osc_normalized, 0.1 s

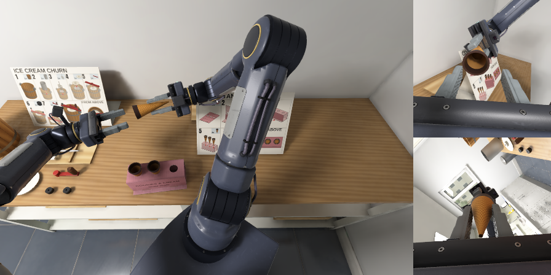R 429 -329 1130, 65 75 -14, -51 28 -82, 30. L 472 -232 1130, -50 -86 -1, -86 50 9, 59. Base. Head -55 55. Camera 15 -61 1593, 33 -47 -82, -82 -57 0

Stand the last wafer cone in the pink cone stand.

[-0.004, 0.010, 0.003, 0.000, 0.000, 0.000, 0.47, -0.003, -0.001, -0.002, 0.000, 0.000, 0.000, -0.08, 0.000, 0.000, 0.000, 0.000, 0.000]
